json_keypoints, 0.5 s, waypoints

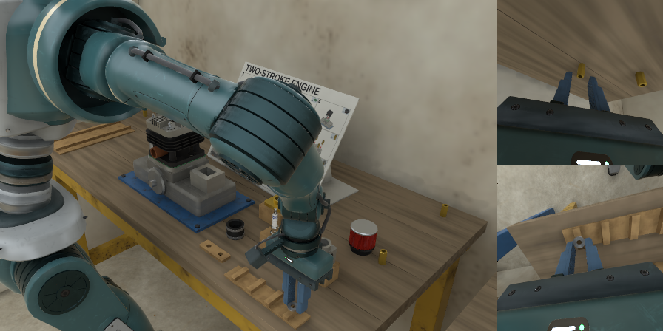R 239 -434 30, 0 0 -100, -1 100 0, 19. L 614 471 58, 42 21 -88, -46 89 -1, 29. Base. Camera -236 -821 619, 61 65 -46, 73 -68 0
{"right": {"points": [239.3, -433.6, 150.3, 239.3, -453.0, 30.3, 238.8, -414.1, 30.3]}, "left": {"points": [563.4, 446.1, 163.8, 603.0, 492.9, 57.8, 625.1, 449.7, 58.1]}, "base": [0.0, 0.0, 0.000]}

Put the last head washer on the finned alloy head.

{"right": {"points": [277.6, -293.4, 252.2, 279.3, -303.5, 132.2, 275.0, -283.9, 132.2]}, "left": {"points": [563.2, 446.3, 163.9, 602.8, 493.0, 58.0, 624.9, 449.9, 58.3]}}
